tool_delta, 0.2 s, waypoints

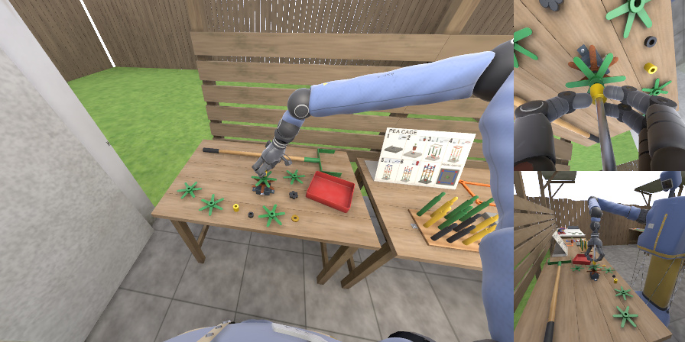R 31 550 581, -31 94 13, -72 -14 -69, 15, tips 0 -23 158, 15 15 161, -15 14 160. Base. Head 1 43. Camera 689, 0 69 73, 100 0 0

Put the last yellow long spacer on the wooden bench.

R492504474500500500485t500508497i500492496m500493497 B500500500 E499500
